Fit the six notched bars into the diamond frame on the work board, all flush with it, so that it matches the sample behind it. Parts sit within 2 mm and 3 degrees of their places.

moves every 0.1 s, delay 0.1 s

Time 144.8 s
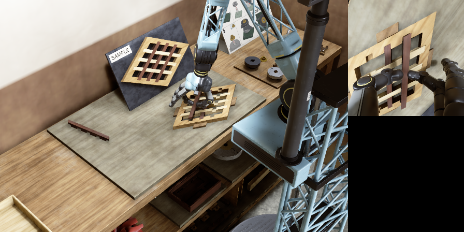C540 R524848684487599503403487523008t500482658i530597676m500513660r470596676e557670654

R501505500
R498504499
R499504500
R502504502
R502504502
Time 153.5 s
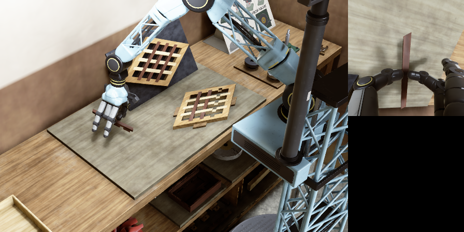C540 R441841647489598486446482418008t500482659i530598676m500513660r470598676e526688635

R562499525500522499500e528475507
R562500525500523499500e527477507
R562500524500522499500e526480507
R561500524500522499500e526481508
R561499525500522499500e527483509
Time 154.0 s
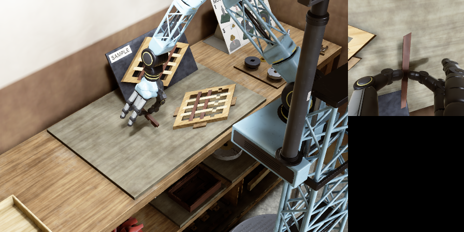C540 R476841660485598491417483447008t500482659i530598676m500513660r470598676e540675640

R561500525500522499500
R561500524500522498500
R561500524500522498500
R561500524500522499500
R562500524500522499500
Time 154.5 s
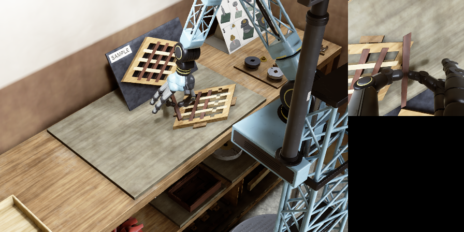C540 R507841674484599498403484484008t500482659i530598676m500513660r470598676e555667646

R562500524500522499500
R560500524500522499500
R558502523500518499500e529496517
R554505522500512499500e525499518
R543509517500506499500e522503521
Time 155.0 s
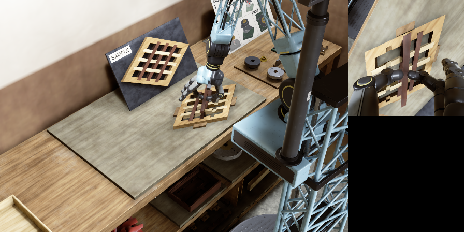C540 R538841686484599503403484519008t500482659i530598676m500513660r470598676e573663656

R529513511e517508524
R515513507e511509521
R505510502e504508514
R501506500e500505507
Re499502502
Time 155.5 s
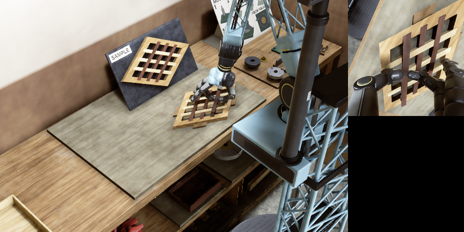C540 R549847691485599504404485522008t500482659i530598676m500513660r470598676e581666667

hold
R500499500500501500500
hold
R500500500
R499501500501500500500
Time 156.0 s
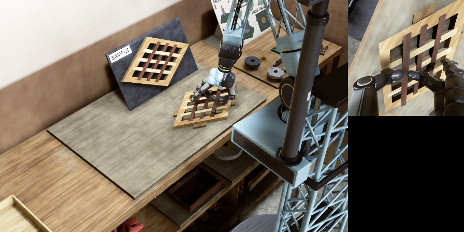C540 R549847691485599504404485523008t500482659i530598676m500513660r470598676e581666668

R499501501503501498500
R499502501503501498500
R498504500
R501506501
R502506501
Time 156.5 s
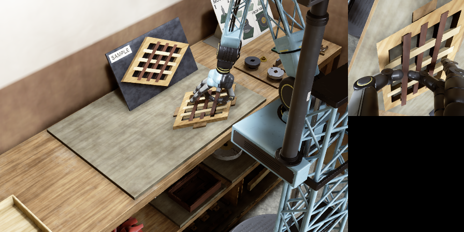C540 R548848691487599507404486523008t500482659i530598676m500513660r470598676e578667667

R500505500
R498505499
R499505500
R501504501
R502503502
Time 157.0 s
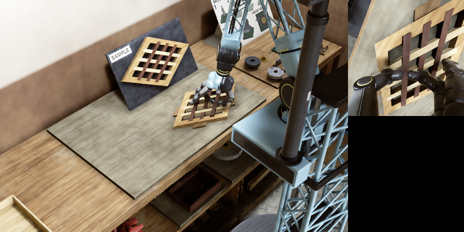C540 R549851691487599507404486523008t500482659i530598676m500513660r470598676e578669670

R500502503
hold
R499500502
R500501501
hold
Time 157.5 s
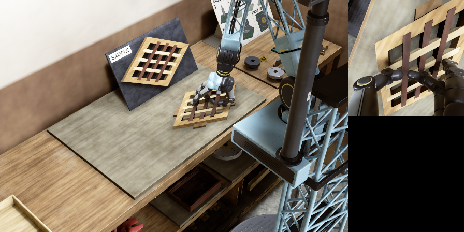C540 R549852691487599507404486523008t500482659i530598676m500513660r470598676e579670672

hold
hold
R500500502
R500501502
R500502503
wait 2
